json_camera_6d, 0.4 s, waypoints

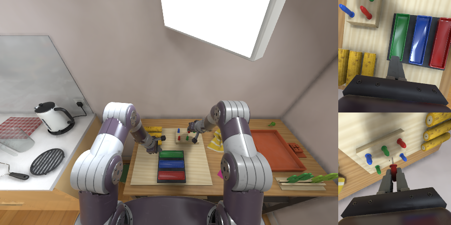R 148 120 881, -25 24 94, -95 -27 -18, 15. L -64 247 827, 37 54 75, -1 81 -58, 0. Base. Camera 854, 0 -72 -69
{"right": {"position": [0.148, 0.120, 0.881], "rotation": [-0.210, 0.932, -0.295, -0.945, -0.271, -0.182], "gripper": 0.015}, "left": {"position": [-0.064, 0.247, 0.827], "rotation": [0.928, -0.209, -0.307, -0.010, 0.813, -0.582], "gripper": 0.000}, "base": [0.000, 0.000, 0.000]}

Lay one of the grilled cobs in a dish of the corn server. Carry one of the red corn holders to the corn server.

{"right": {"position": [0.147, 0.120, 0.882], "rotation": [-0.210, 0.932, -0.296, -0.945, -0.271, -0.181], "gripper": 0.000}, "left": {"position": [-0.069, 0.244, 0.832], "rotation": [0.928, -0.210, -0.309, -0.011, 0.811, -0.585], "gripper": 0.015}, "base": [0.000, 0.000, 0.000]}
